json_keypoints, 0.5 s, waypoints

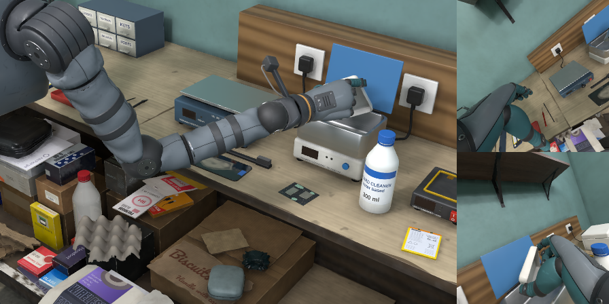R 597 -431 190, 92 21 -33, 34 -84 43, 50, tips 13 2 124, 14 90 125, 6 45 63, -10 43 56, -22 42 51. L 381 36 367, 0 0 -100, -100 0 0, 96, tips 15 12 123, 21 -106 124, 4 -106 125, -13 -107 122, -28 -104 102. Camera -532 -940 746, 70 50 -51, 59 -81 3
{"right": {"points": [486.4, -456.2, 229.3, 585.0, -401.9, 174.8, 608.9, -460.9, 204.8], "thumb": [13.5, 2.1, 124.5], "index": [14.2, 90.1, 125.2], "middle": [6.3, 44.8, 62.7], "ring": [-10.4, 43.2, 56.1], "little": [-22.1, 41.8, 51.1]}, "left": {"points": [381.1, 36.0, 487.3, 322.9, 36.1, 367.4, 438.9, 36.1, 367.2], "thumb": [15.0, 12.0, 123.1], "index": [21.1, -105.6, 124.2], "middle": [3.9, -106.2, 125.3], "ring": [-12.6, -106.9, 121.5], "little": [-28.2, -104.4, 102.2]}}

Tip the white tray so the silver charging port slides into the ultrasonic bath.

{"right": {"points": [476.5, -456.5, 207.4, 585.9, -412.1, 172.4, 598.7, -461.7, 193.1], "thumb": [17.5, 44.1, 118.5], "index": [18.1, 49.7, 118.8], "middle": [6.2, 44.3, 62.9], "ring": [-10.7, 42.7, 55.6], "little": [-21.8, 41.8, 51.2]}, "left": {"points": [380.9, 35.8, 486.9, 322.8, 35.8, 367.0, 438.8, 35.9, 366.9]}}
